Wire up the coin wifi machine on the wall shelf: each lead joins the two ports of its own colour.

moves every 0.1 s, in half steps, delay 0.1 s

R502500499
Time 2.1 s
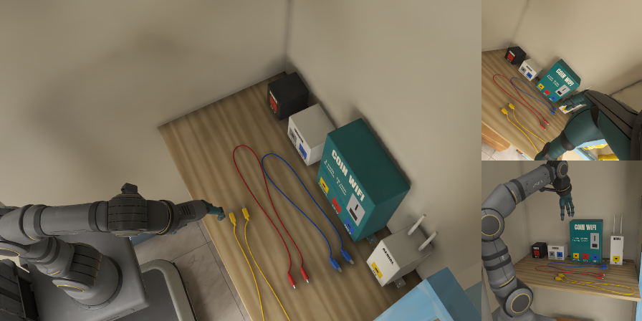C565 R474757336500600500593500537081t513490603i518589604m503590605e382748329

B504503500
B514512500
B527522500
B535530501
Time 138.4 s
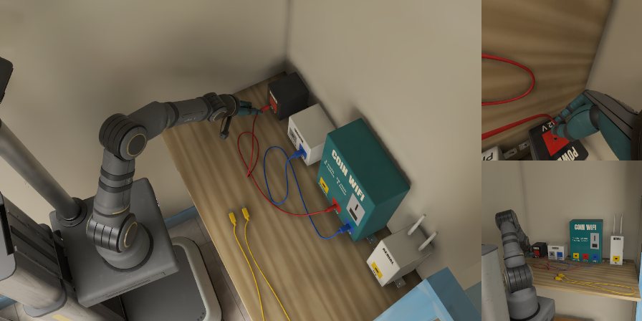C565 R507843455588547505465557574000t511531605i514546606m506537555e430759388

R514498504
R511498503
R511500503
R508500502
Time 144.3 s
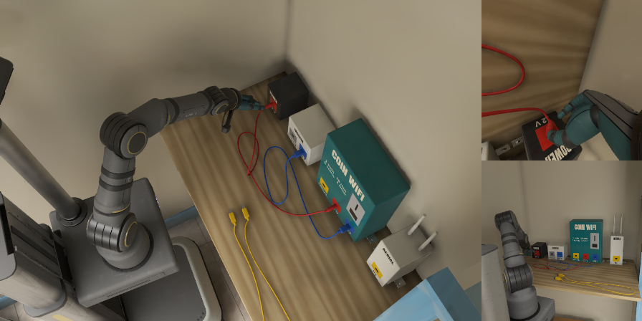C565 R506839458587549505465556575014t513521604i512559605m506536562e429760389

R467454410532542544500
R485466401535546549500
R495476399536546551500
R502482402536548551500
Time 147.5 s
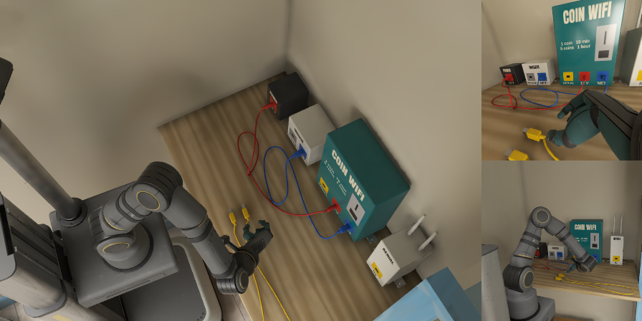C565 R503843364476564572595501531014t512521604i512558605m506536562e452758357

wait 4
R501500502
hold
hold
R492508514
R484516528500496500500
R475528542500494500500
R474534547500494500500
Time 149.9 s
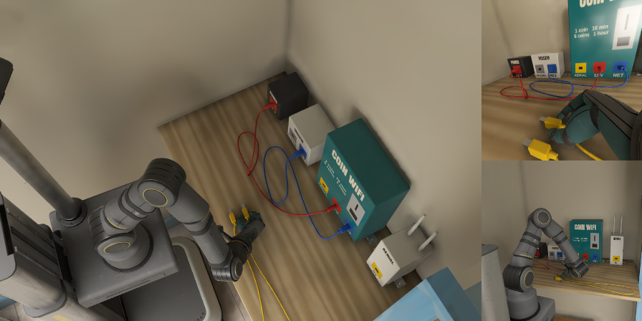C565 R498852373473564572594500534007t513525604i513553605m506536563e454760360

Rt500504500i501495500
Rt500504500i501495500
Rt500501499i500497499
Rt501506498i501493497m500500499
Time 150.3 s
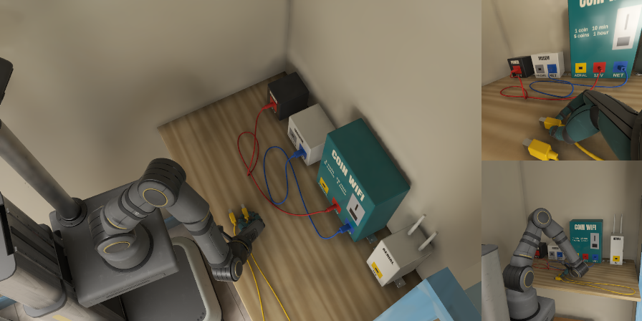C565 R498852373473564572594500534003t513527605i513550606m506536563e454760360

Rt501511496i502488495m500500497
Rt501514495i502488495
Rt501513496m500500497
Rm500500497
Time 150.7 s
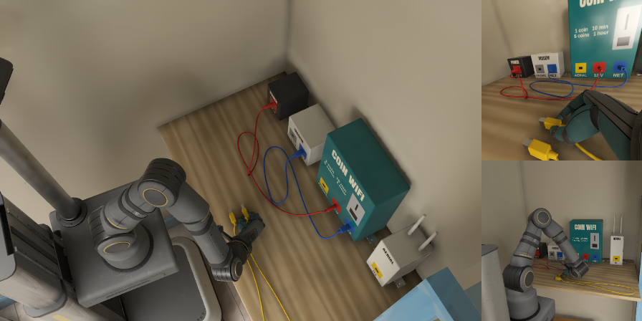C565 R498852373473564572594500534002t513528604i513548605m506536560e454760360

hold
Rm500500497
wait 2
R503480501502502503500m500500498
R507460500503506510500e473482502
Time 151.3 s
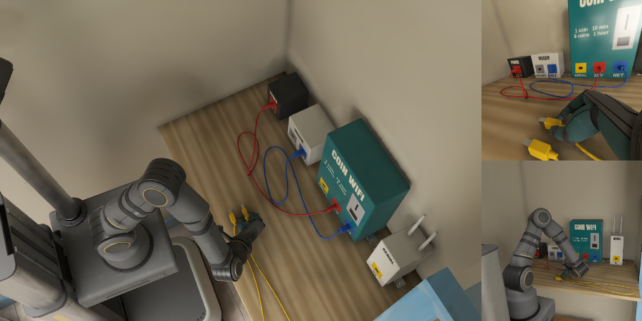C565 R498852373473564572594500534002t513528604i513548605m506537556e454760360

R514444501508514523500
R524442502514522536500i502489496m500501498
R534446503518530547500
R544452505519534554500
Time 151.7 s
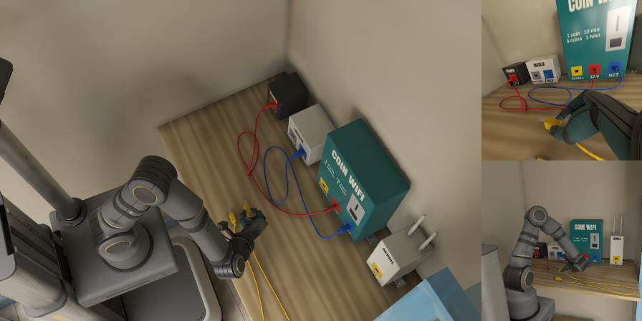C565 R500843374471557577596511527002t513528604i513548605m506537554e450756360

R550460506521538557500
R552468507522540559500
R551476508522540559500
R552482510522540559500
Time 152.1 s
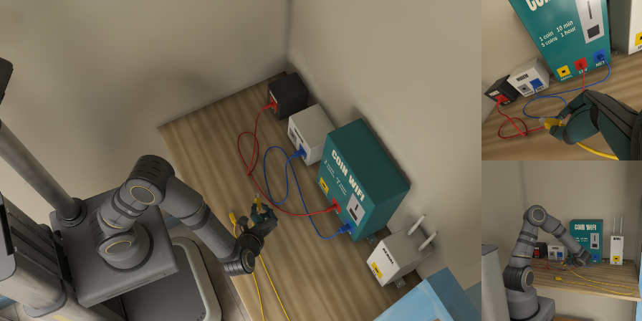C565 R509836375474537589590542509002t513528604i514549605m506538553e449756360

R552488510522540559500
R552492510522542559500
R552496510521542557500
R552500510521542557500
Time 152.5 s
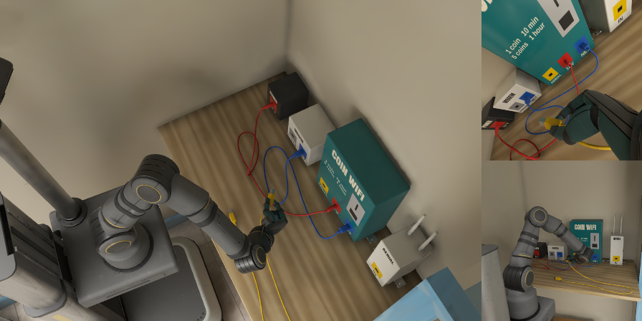C565 R517834377486519597573568497002t512528604i514549605m506538553e452758361

R553504511521542557500
R551508512521542557500
R552512514519542558500e520522519
R551516517519544558500e521524520
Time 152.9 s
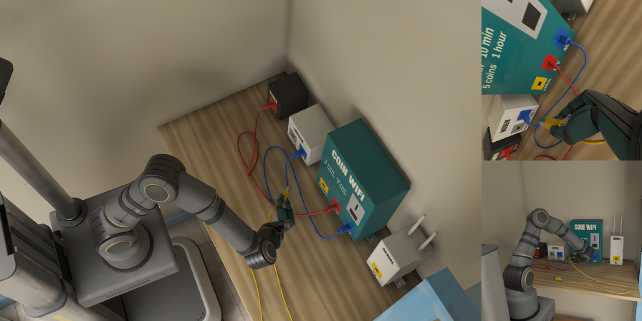C565 R526835379505506600547588493002t512528604i514549605m506538553e455761363

R553520520521544557500
R553526520520544555500
R549528521517540550500t503512496
R544528521516534544500
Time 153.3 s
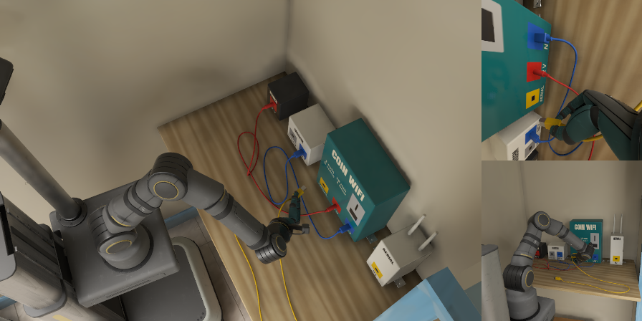C565 R534837382524500597520598495002t513528604i514549605m506538553e458764365

R538526518512526532500
R531524514509518525500
R522518510505512513500
R516512507
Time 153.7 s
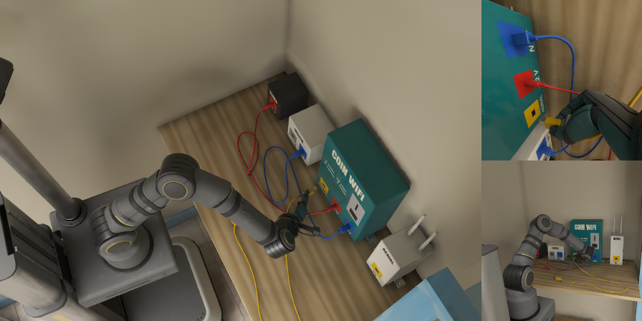C565 R540842385537500593501600500002t514528604i514549605m506538553e461768367

hold
R505504501
hold
hold
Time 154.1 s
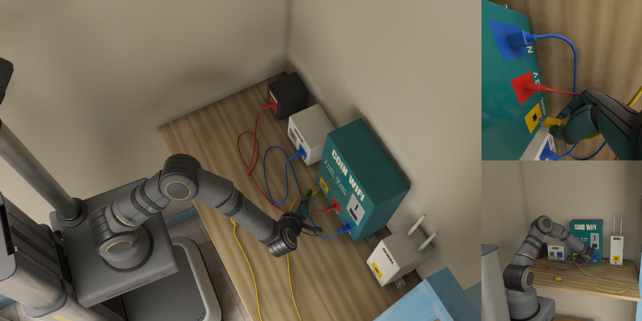C565 R542843385540500592500600500002t514528604i514549605m506538553e463770367

Rt500512496i502487495
hold
hold
R500494500491500496500
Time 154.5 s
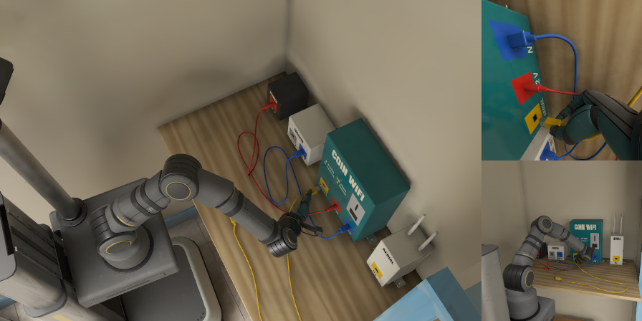C565 R542843385540500592500600500002t513528604i513548605m506538553e463770367

R498490501479500491500
R498484501465500483500
R497482502452500477500
R498480504442500471500
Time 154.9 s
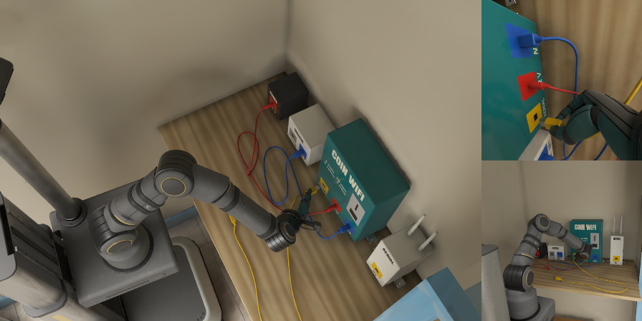C565 R542842385540511591507599485002t513528604i513548605m506538553e458766370

R496478505435500468500e432460539
R496478505432500465500
R496480505432500465500
R496482505431500464500
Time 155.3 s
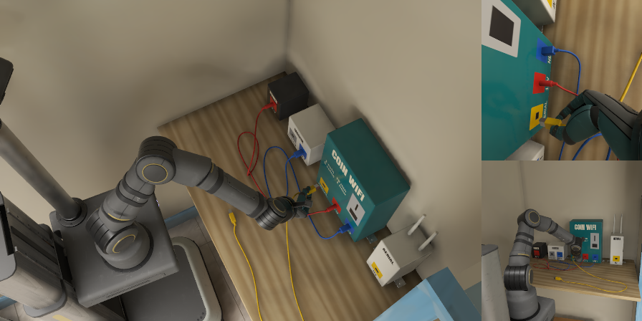C565 R541840386543532584522587456002t513528604i513548605m506538553e450761374

R495484507431500464500
R495490507429500465500
R496500509430500466500
R498506508432500465500
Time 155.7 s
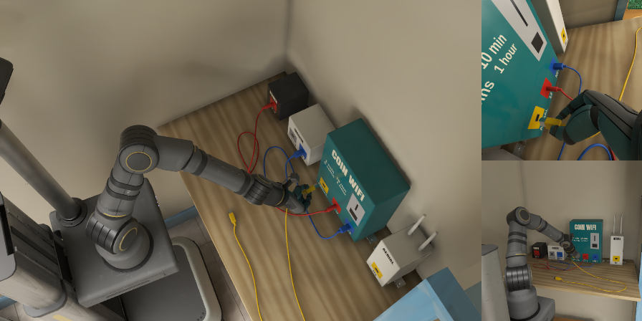C565 R540839386552555565538554425002t512528604i513548605m506538553e438758382

R498510508432500465500
R499510505438500469500
R500508507446500471500
R500506504459500477500
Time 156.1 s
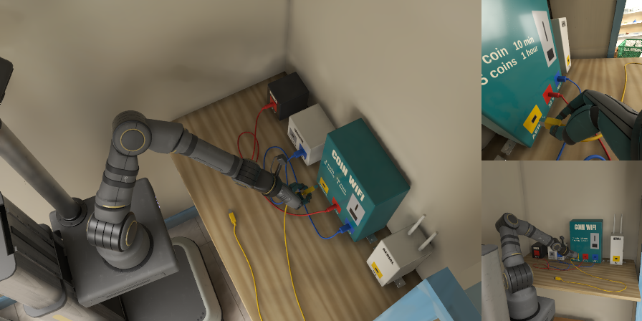C565 R540841387563564544544518412002t512528604i513548605m506538553e431768398

R501506502469500483500
R500504500480500489500
hold
R500502500495502496500
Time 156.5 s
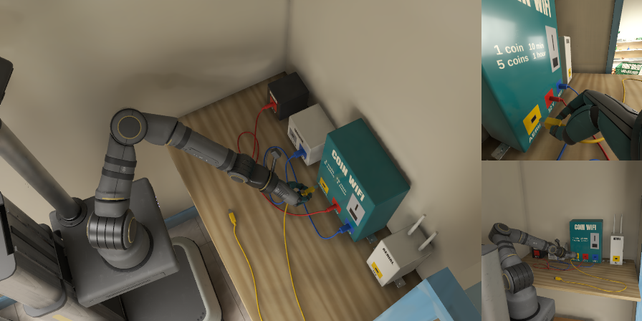C565 R540841387568565535545501411002t512528604i513548605m506538553e426778407

R502502499
R502502499
hold
hold
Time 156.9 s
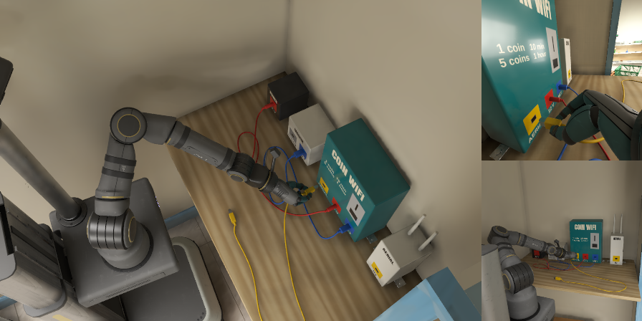C565 R541842387569564534544500410002t512528604i513548605m506538553e426780408

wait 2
R510504497500506504500
R515504503500510507500e490602543
R521502509498510508500e493612543
R520500514499508505500
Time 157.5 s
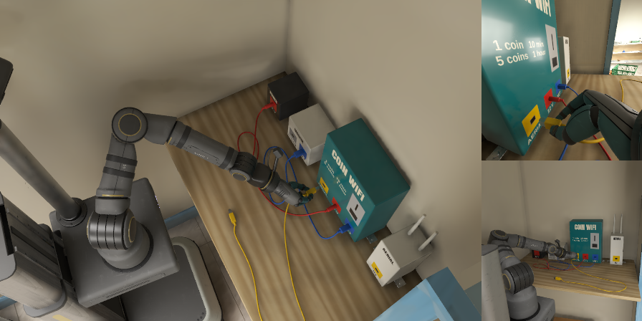C565 R542842387568566532541501409002t512528604i513548605m506538553e425786410

R518500511
R515502505
R512502500
R508504498
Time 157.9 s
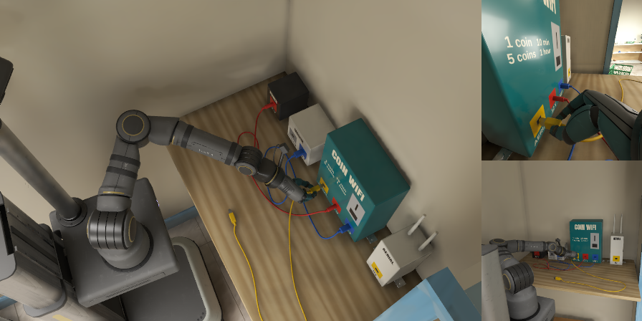C565 R545843389568567530539502408002t512528604i513548605m506538553e426797414

R506502499
R506500503
hold
R506500503
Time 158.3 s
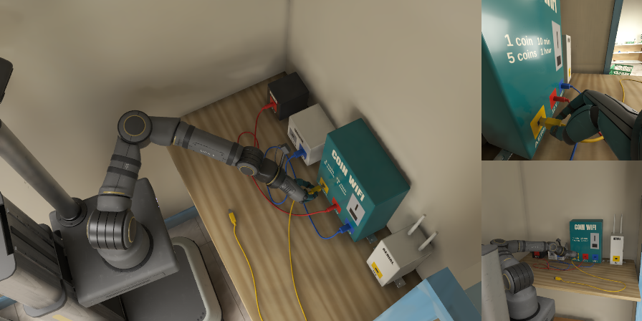C565 R545843389568567530539501408002t512528604i513549605m506538553e426798414

hold
hold
hold
R506500503t505519493i504481492
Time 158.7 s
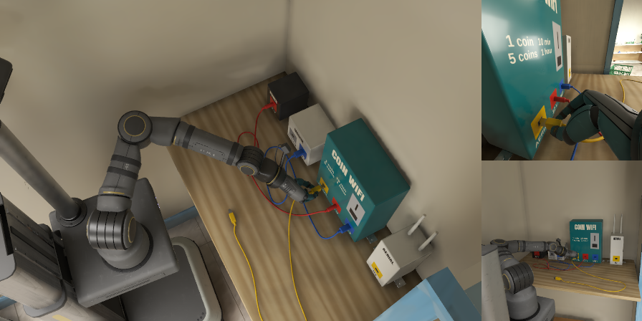C565 R545843389568567530539501408002t511528604i513549605m506538553e427798414

R507500505t506524490i505476488
R509502508
R512502509
Rt505524489
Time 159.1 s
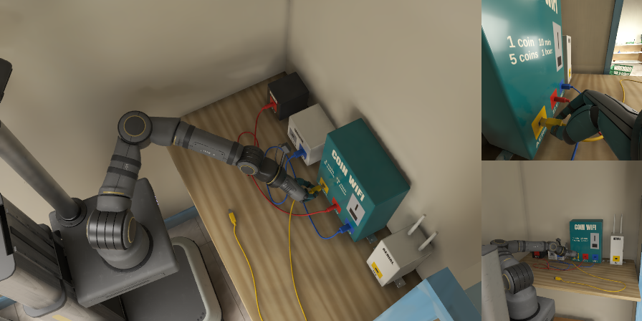C565 R546842389568567529539501408001t511529604i513548605m506538553e427798414

hold
hold
R506504503
R499504498
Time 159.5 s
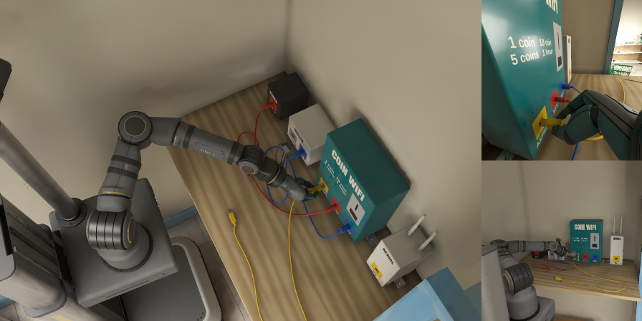C565 R546842389568567529539501408001t510530603i513549605m506538553e427799414

R494504494
R489502493t507523490
R486502492
R486500492
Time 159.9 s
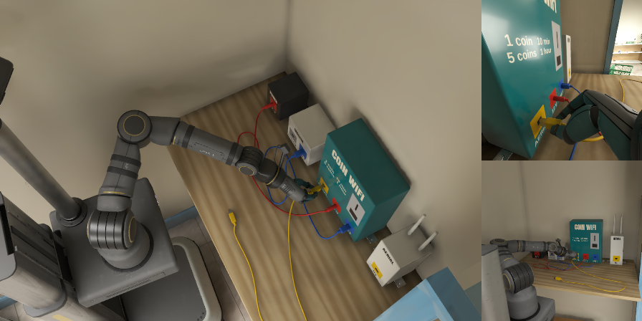C565 R544843388568567530539502408001t513529604i513548605m506538553e426797414

R491500492
hold
hold
hold
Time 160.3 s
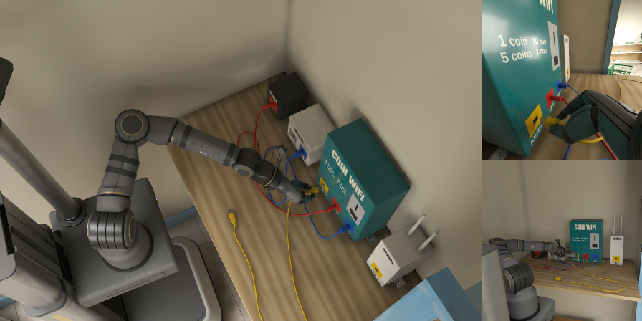C565 R543843388568567530539502408001t514529604i513548605m506538553e425796414

hold
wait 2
Rt502524489
hold
hold
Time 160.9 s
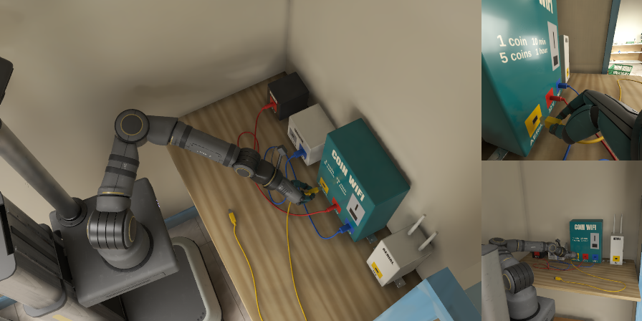C565 R543843388568567530539501408001t514529604i513548605m506538553e425796414

R501494502494496501500t502522491i505477489
R501490506489492502500t502520492i504479490
R504490507488492502500t502519492
R507492508t501519493i504480491
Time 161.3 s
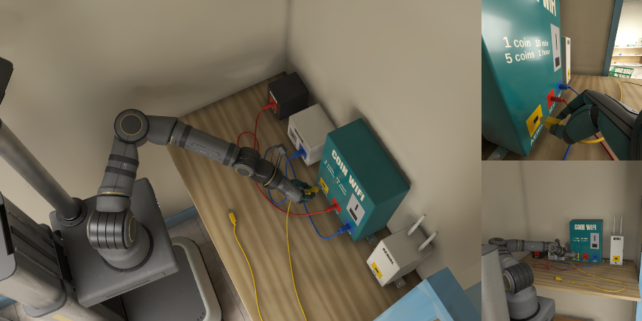C565 R543842388567569529541499409001t514529604i513548605m506538553e425796414

R507496505t501518493i503481491
R509500504
R508502502t502518493i503481492
R506502499
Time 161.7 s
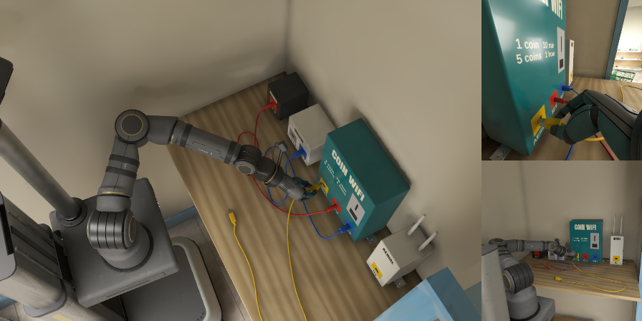C565 R544842389566570528542496410001t512529604i516548605m506538553e425796414

R505504497t504517494
R504504495
R504504495
R504504495
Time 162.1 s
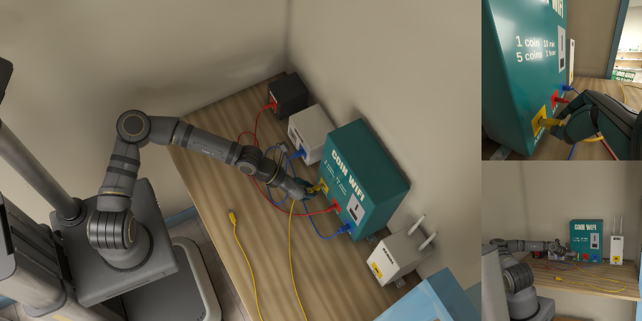C565 R545842389566570528542496410002t512528604i513548605m506538553e426797414

Ri503483492
R503504498
hold
R504500502
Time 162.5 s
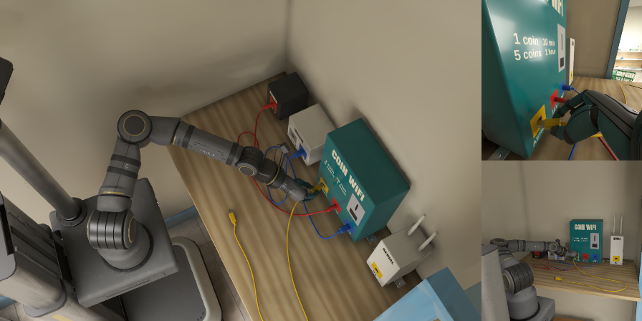C565 R545843389566570528542496410000t511529604i520547605m506538553e426797414

R504496502t507517494i496483492
hold
R503496501t510517494
R503498501
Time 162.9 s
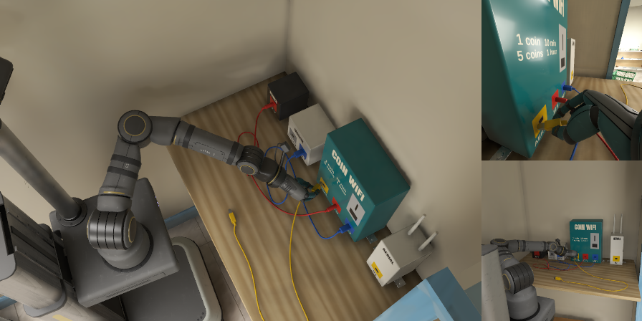C565 R545842389566570528542497410000t509530604i518547605m506538553e427797414

hold
Rt511517493i499482491
hold
hold
